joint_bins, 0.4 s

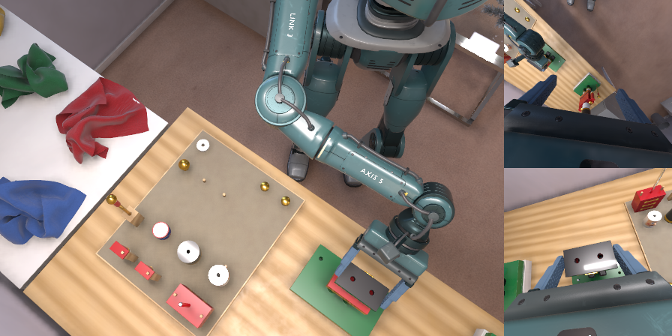R joints 70 8 -84 72 26 -91 -84, 615 -65 976, 60 -35 -72, -51 -86 -1, 89. L joints 138 24 -125 65 -47 99 -150, 513 205 1315, 0 0 -100, 0 100 0, 110. Torso joints 478. Base. Camera 685 -266 1767, -34 -4 -94, -10 99 0

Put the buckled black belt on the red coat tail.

125 127 127 122 126 134 128 184 128 128 128 128 128 128 128 255 128 128 128 128
